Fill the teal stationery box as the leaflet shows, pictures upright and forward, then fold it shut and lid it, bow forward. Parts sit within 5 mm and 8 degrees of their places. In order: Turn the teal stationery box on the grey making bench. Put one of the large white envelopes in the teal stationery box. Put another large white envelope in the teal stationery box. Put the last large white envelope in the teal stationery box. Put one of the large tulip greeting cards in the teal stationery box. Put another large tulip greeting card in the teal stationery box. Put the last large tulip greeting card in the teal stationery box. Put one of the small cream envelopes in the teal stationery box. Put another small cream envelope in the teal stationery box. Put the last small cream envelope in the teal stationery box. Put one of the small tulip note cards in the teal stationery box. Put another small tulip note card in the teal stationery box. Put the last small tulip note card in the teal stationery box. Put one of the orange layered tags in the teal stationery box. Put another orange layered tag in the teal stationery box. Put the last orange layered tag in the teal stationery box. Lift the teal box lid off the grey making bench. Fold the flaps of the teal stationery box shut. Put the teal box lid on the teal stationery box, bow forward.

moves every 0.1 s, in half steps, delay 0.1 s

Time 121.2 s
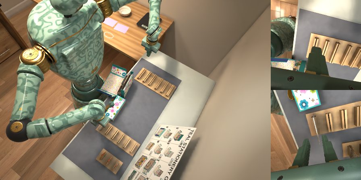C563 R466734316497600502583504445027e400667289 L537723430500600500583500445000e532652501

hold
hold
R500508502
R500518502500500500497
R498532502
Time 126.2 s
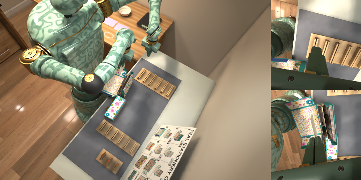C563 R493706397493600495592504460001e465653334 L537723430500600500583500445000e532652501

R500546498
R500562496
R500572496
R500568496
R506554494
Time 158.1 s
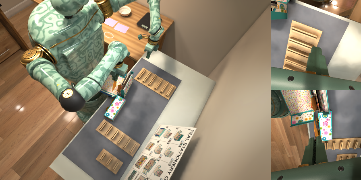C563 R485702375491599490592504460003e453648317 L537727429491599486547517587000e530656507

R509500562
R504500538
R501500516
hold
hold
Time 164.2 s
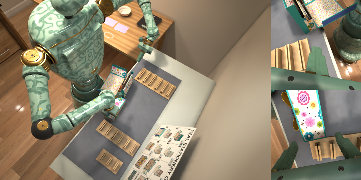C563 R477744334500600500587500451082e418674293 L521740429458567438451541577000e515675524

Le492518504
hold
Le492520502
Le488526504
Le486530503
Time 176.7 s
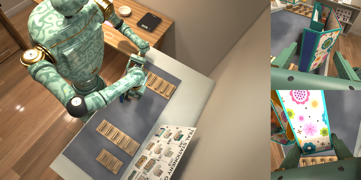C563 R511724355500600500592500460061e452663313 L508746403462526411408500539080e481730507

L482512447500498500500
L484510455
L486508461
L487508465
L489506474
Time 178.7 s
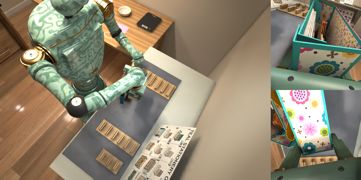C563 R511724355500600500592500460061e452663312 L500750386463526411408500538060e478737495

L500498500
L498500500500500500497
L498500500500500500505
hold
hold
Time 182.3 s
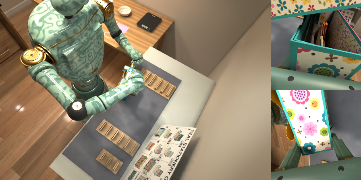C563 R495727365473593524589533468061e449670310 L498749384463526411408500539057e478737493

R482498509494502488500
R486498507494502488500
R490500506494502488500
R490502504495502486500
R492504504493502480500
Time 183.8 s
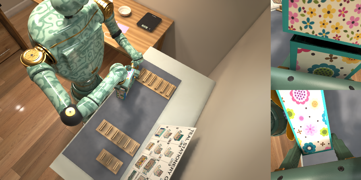C563 R492729370504599510592500462061e445671307 L499750384463526411408500538057e478737493

R502502504488500506500
R500506502488500506500
R498510500490500504500
R498514498494502502500
R498514498
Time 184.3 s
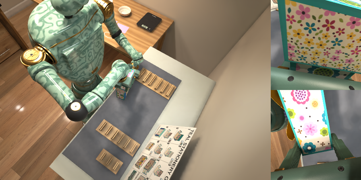C563 R492731370500600500593500462061e450669311 L499749384463526411408500538057e478737493

hold
R498502500
hold
hold
hold
L500500502500500500504
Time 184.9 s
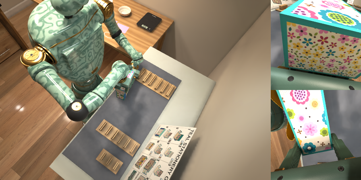C563 R492732370500600500592500462061e450670311 L499749383463526411408500539057e478737493

R500500500
L500498502500500500513
L500498502
R500502500 L502498506500500500504
R500506500 L505494516
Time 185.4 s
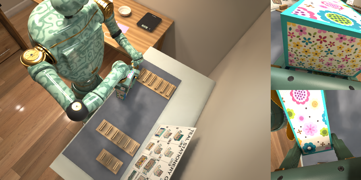C563 R492733370500600500592500462061e450670311 L499749384463526411408500538078e478737494

R498508500 L509492524500500500511
R498512500 L516488539
R500516500 L522484553500500500506e506482540
R500514502 L523480563500502500500e506476546
R500510502 L525478567500502500507e510470550
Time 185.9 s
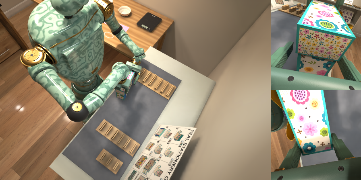C563 R492736370500600500592500462061e450672311 L503746395463526411408500538095e480732504

L527472569e510466550
R498504500 L527466567500500500506e510464550
L526458561e514462547
L520452549500502500500e514464541
R500502500 L515460535
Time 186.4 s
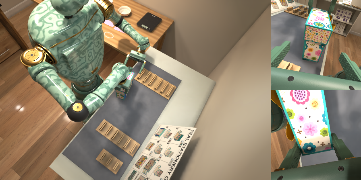C563 R492736370500600500592500462062e450673311 L511737413463526411408500538108e483722517

R500502500500500500504 L507474520
L504488510
R498500500500500500506
R498488500
R500474500500500500508
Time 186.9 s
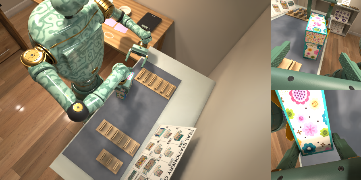C563 R492736370500600500592500462069e450672311 L513732417463526411408500539108e484720519

R500462502
R498452502500500500514
R498440500
R500430500500500500514
R500426502
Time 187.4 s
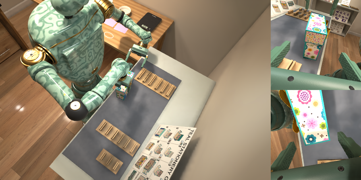C563 R492723370500600500592500462104e450663310 L513732417463526411408500539108e484720519

R498432502500500502505
R498448500
R500468500500500500500
R500484500
hold
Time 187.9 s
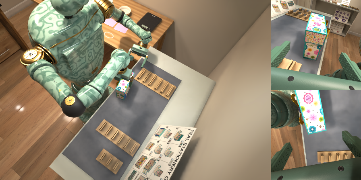C563 R492709370500600500592500462110e449656311 L513732417463526411408500539108e484720519

hold
hold
hold
hold
hold
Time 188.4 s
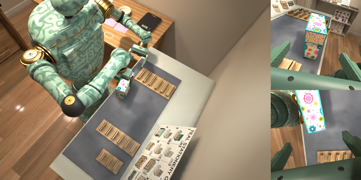C563 R492709370500600500592500462110e449656311 L513732417463526411408500539108e484720519

hold
hold
hold
hold
hold
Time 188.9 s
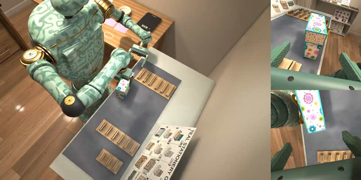C563 R492709370500600500592500462110e449656311 L513732417463526411408500539108e484720519

done
